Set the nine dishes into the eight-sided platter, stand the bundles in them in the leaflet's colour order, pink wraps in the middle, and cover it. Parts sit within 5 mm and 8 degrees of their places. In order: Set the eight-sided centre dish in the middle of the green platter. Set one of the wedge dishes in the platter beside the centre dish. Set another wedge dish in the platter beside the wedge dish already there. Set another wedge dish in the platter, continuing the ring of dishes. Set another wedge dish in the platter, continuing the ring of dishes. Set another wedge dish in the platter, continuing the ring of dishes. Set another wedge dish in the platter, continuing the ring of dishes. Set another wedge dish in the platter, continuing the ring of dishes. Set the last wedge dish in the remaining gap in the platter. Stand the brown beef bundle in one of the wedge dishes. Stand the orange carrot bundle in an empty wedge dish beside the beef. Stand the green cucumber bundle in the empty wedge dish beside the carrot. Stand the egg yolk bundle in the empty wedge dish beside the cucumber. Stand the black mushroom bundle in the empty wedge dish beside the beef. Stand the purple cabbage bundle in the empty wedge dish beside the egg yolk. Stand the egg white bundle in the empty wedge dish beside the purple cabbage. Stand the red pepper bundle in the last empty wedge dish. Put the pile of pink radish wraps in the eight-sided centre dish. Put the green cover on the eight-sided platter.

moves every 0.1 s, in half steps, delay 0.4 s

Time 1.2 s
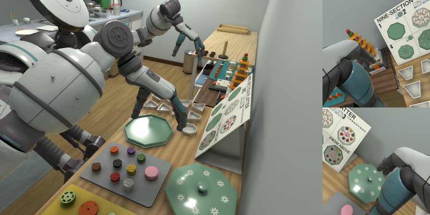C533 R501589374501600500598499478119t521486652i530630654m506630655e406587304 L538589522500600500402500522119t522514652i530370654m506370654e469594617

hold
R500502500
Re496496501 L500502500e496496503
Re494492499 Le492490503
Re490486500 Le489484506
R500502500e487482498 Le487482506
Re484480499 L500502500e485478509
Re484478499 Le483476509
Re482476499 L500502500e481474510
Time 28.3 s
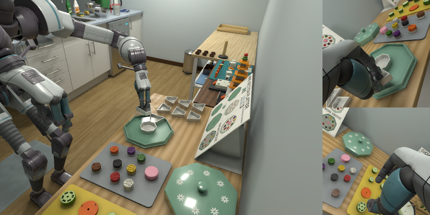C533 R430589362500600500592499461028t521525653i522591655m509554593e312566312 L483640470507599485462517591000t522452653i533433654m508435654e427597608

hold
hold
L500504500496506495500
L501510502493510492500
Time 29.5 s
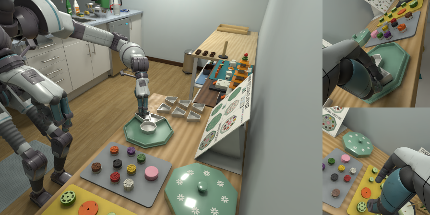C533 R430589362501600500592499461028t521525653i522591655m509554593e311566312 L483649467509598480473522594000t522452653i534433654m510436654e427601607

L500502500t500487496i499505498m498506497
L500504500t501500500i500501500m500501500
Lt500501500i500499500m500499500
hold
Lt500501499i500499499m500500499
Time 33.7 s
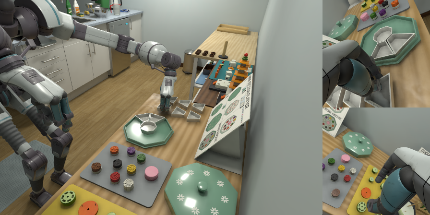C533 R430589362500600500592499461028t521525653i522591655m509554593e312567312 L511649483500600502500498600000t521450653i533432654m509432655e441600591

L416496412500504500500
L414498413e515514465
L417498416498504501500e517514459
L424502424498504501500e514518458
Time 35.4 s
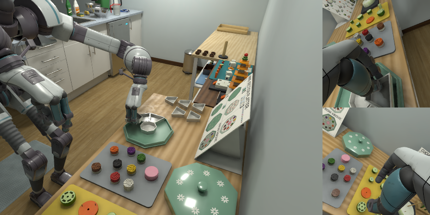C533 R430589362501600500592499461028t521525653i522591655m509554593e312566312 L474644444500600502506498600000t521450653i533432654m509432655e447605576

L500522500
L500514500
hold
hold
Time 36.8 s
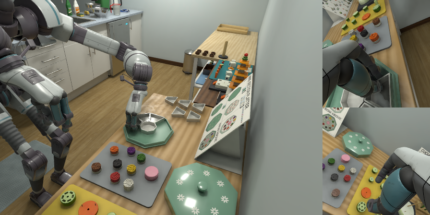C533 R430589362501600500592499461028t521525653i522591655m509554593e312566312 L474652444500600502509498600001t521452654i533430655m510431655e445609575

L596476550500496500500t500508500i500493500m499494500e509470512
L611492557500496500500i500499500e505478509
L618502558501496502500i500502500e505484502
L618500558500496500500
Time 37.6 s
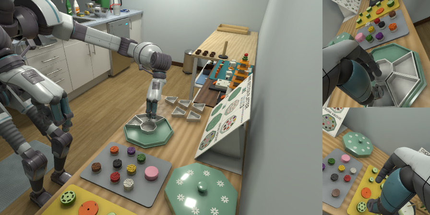C533 R430589362501600500592499461028t521525653i522591655m509554593e311566312 L499641457500600502506498600024t521464653i533419654m509420654e448600578

L560520529
L531528514
L510520503
hold
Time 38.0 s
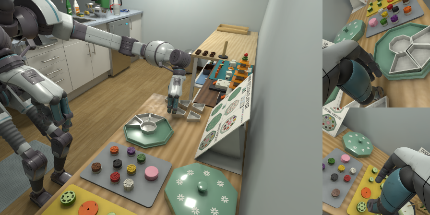C533 R430589362501600500592499461028t521525653i522591655m509554593e311566312 L523642470499600502503498600022t521463653i533421654m509420654e450598574

hold
hold
L498518501502498499500e500500504
L499534503i500501500m500501500e496506506
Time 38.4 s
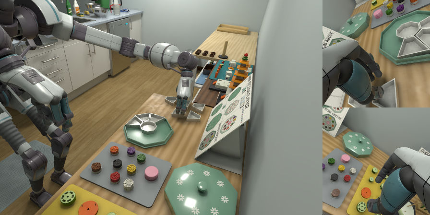C533 R430589362500600500592499461028t521525653i522591655m509554593e311566312 L531646474499600501502499600022t521463653i533421654m509420654e451599571

L499540503500498500500t500496500i500504500m500505500e494512502
L499532503
L498520501i500505500m500505500
Lt500497500i500505500m500505500
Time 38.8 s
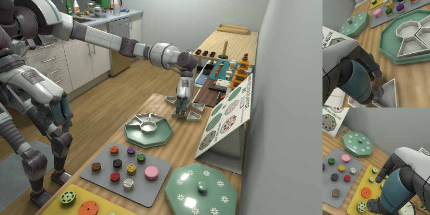C533 R430589362501600500592499461028t521525653i522591655m509554593e312567312 L531648474500600502501498600022t521463653i533421654m509420654e451600572

Lt500497500i500505500m500505500
L500500500t500497500i500505500m500505500
Lt500497500i500505500m500505500
Lt500496500i500505500m500505500
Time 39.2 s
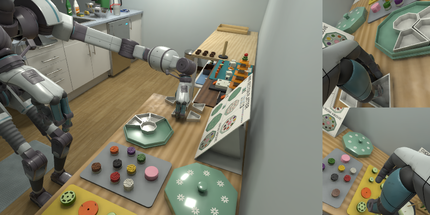C533 R430589362500600500592499461028t521525653i522591655m509554593e312566312 L531654475500600502500498600014t521459653i533425655m509425654e450601572

Li500505500m500505500
Lt500501500i500502500m500501500
Lt501491497i499505498m499504497
Lt502480493i498509496m499508495
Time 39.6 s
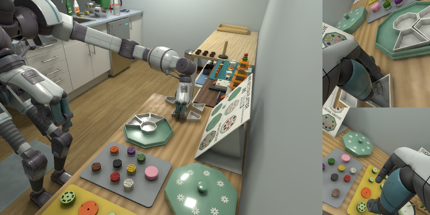C533 R430589362501600500592499461028t521525653i522591655m509554593e312566312 L531654475500600502500498600004t521456653i533431655m509431655e450601572

L500498500t503472489i497512494m499512493
L500478500m499511494
L497458499500498500500i497513495m498512494
L488440490500494500500
L472438476500490500500
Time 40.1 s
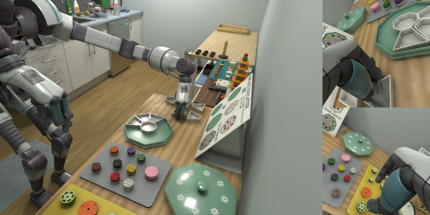C533 R430589362500600500592499461028t521525653i522591655m509554593e312566312 L531654475500600502500498600000t521454653i533435655m509434654e450601572

L447452456500480500500
L423474437500470500500e489496528
L406492426500464500500
L403496423500462500500
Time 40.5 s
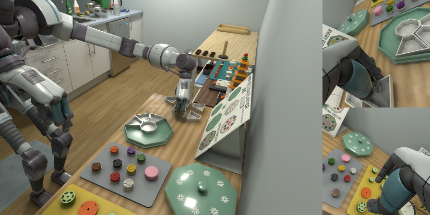C533 R430589362500600500592499461028t521525653i522591655m509554593e312566312 L529645473500600502497498600000t521453652i533435655m508435654e450598574

L402500421498462501500
L404500421498462501500
L404500421500462500500
L405500423500462500500
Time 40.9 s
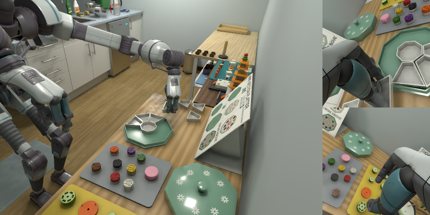C533 R430589362500600500592499461028t521525653i522591655m509554593e312566312 L515640462500600502478498598000t521453652i533435655m508435654e449598578

L414502430500466500500e507530450
L427506442499472498500e506528448
L451514461500482500500e501524463
L473524478500490500500
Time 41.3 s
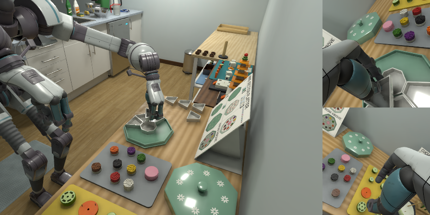C533 R430589362500600500592499461028t521525653i522591655m509554593e312566312 L495640445499600502452498588000t521453652i533435655m508435654e448603574

L491516493
L497508499
hold
hold
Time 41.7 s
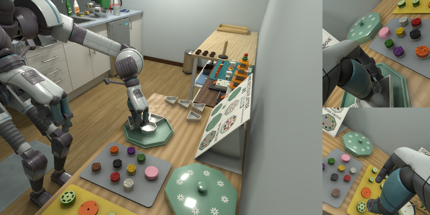C533 R430589362500600500592499461028t521525653i522591655m509554593e312566312 L479642432499600501435498576000t521453652i533435655m508435654e449609564

L500510496501498502500
L502520493
L500526494
L499526498
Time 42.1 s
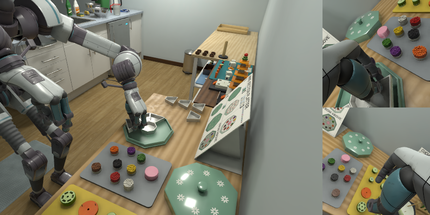C533 R430589362500600500592499461028t521525653i522591655m509554593e312566312 L478644432499600501434498575000t521453652i533435655m508435654e449611563

L501526502
L501524502
L500514500
hold
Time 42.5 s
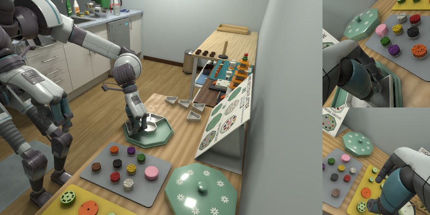C533 R430589362500600500592499461028t521525653i522591655m509554593e312566312 L478649430498600502433498574000t521453652i533435655m508435654e448613562

L500500500
hold
Lt502480493i498510496m500508496
L500502500t501493498i499503499m500503499
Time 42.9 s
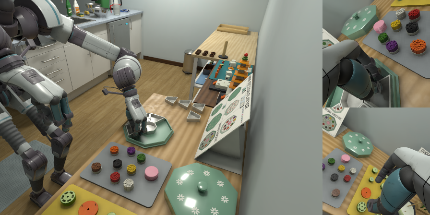C533 R430589362501600500592499461028t521525653i522591655m509554593e312566312 L478652431498600502433498574000t521453652i533435655m508435654e447614562

Lt500501500i500499500m499500500
Lm499499500
L500504500i500499500
Lt500500499i500499500m500499500
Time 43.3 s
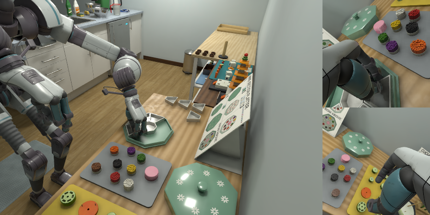C533 R430589362501600500592499461028t521525653i522591655m509554593e312566312 L478652431498600502433498574000t521453653i534435655m509435654e447614562

L500498500t500501500i500499500
L500474500t500505500i500494500m500494500
L508452504500502500500t500510500i500488500m501490499
L537448518500510500500m501490500e516460515
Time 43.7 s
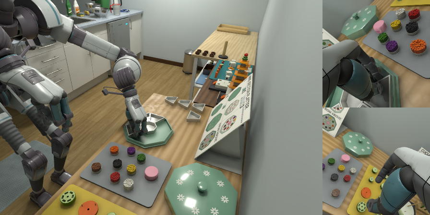C533 R430589362501600500592499461028t521525653i522591655m509554593e312566312 L478652430498600502433498574002t521455653i533433655m508433654e447615562

L570460533500520500500t500505501e516452530
L601476547500528500500t500500501
L615492557498532501500
L622498559498534501500m500499500
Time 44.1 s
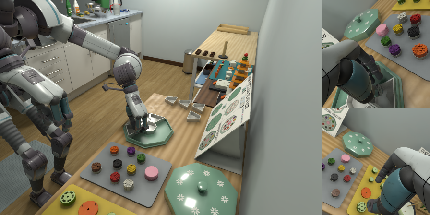C533 R430589362501600500592499461028t521525653i522591655m509554593e312566312 L481645432499600502435498576019t521463653i533423655m509424654e449610563

L622500559498534501500
L622500557500534500500
L621502559500534500500
L622500557500534500500
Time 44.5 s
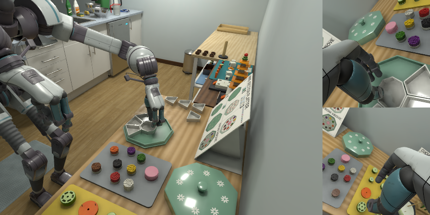C533 R430589362501600500592499461028t521525653i522591655m509554593e312566312 L501642442499600502451498587022t521464654i533421655m509422654e450604569

L619500556500532500500
L609504551499530498500
L594510546501526497500
L563520530501518497500
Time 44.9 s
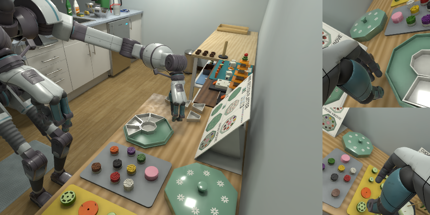C533 R430589362501600500592499461028t521525653i522591655m509554593e312566312 L526641454499600502475498597022t521464654i533421655m509421654e453599567

L531526514
L510522505504504499500
hold
hold
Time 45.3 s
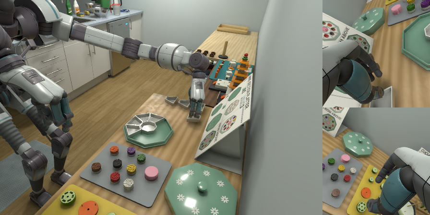C533 R430589362500600500592499461028t521525653i522591655m509554593e312567312 L548643465499600501495499600022t521464654i533421655m509421654e458595554

hold
L501516502500498500500e498500505
L501532502t500497500i500503500m500501500
L499540503499498498500t500494500i500506500m500505500
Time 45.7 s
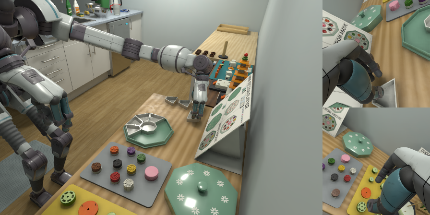C533 R430589362501600500592499461028t521525653i522591655m509554593e312566312 L551646466499600502499498600022t521464654i533421655m509421654e460595549

L498536501499498498500t500494500i500506500
L499522503t500494500i500506500m500505500
Lt500495500i500506500m500505500
Lt500495499i500506499m500505500
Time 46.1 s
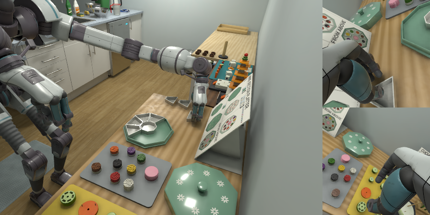C533 R430589362501600500592499461028t521525653i522591655m509554593e312566312 L551650466500600502497498600020t521462654i534422655m509421654e459595549

Lt500495499i500507499m500505500
Lt500495500m500505500
Lt500501500i500501500m500505500
Lt501496499i499503499m500502499
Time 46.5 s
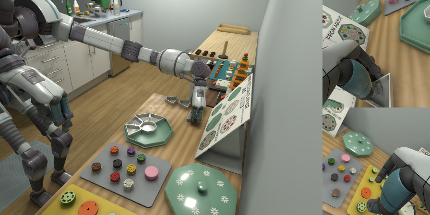C533 R430589362501600500592499461028t521525653i522591655m509554593e312566312 L550654466500600501497499600005t521455654i534430655m509428654e458598549

Lt502485494i498508497m499506496
Lt503474490i497512495m499509494
Lt503472489i497513495m499511494
L500496500t503473489i497514494m499512494
